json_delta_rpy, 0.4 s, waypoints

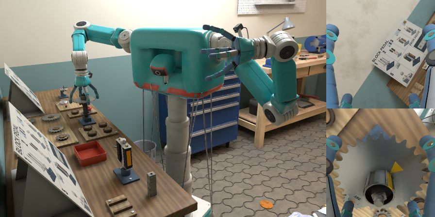R 276 -395 990, 0 -2 -100, 35 94 -2, 124, tips 0 -69 124, 69 0 123, 0 69 123, -69 0 123. L 371 368 1286, 63 -78 -7, -78 -62 -5, 126, tips 0 73 123, 73 0 123, 0 -73 123, -73 0 123. Base. Camera 1057 740 1397, -74 -58 -34, -61 79 -2

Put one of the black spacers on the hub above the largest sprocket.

{"right": {"position": {"x": -0.1, "y": 0.8, "z": 12.8}, "grip": 0.93, "thumb": {"thumb_x": 0.0, "thumb_y": 5.0, "thumb_z": 0.0}, "index": {"index_x": -4.9, "index_y": 0.0, "index_z": 0.0}, "middle": {"middle_x": 0.0, "middle_y": -5.0, "middle_z": 0.0}, "ring": {"ring_x": 5.0, "ring_y": 0.0, "ring_z": 0.0}}}
